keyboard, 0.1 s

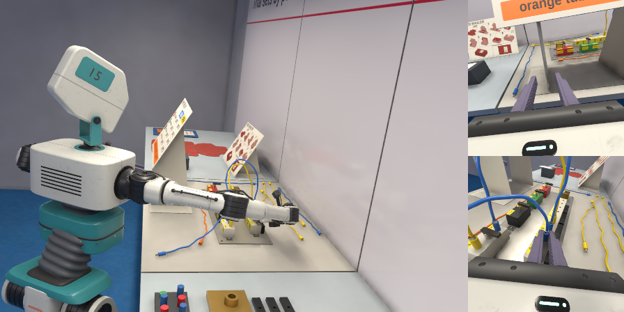R 171 682 1643, -40 41 82, 90 0 44, 13. L -402 660 2039, 95 24 19, 20 0 -98, 44. Base. Camera 752, 3 25 97, 99 -11 0

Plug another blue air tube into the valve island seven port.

R> z15
